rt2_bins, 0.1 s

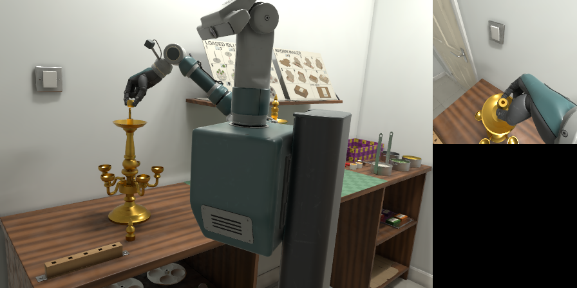R 614 -257 414, 2 50 -87, 100 -9 -3, 15, tips 15 23 124, 16 61 126, 7 46 63, -10 43 56, -22 42 51. Base. Camera -235 632 534, 48 -85 -21, -86 -50 5

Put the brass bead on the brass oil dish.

0 128 129 127 128 128 128 254 128 128 128 128 128 128 128 128 128 128 128 128 128 128 128 128 128 128
